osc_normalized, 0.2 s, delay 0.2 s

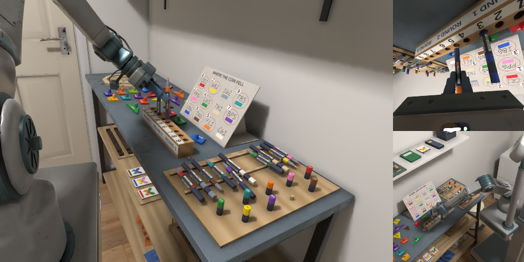R 381 475 137, 72 -26 -64, 34 94 0, 12. Base. Camera 202 -280 391, 33 84 -43, 94 -33 7

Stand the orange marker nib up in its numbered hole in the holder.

[0.000, 0.001, -0.030, 0.000, 0.000, 0.000, 1.00, 0.000, 0.000, 0.000]
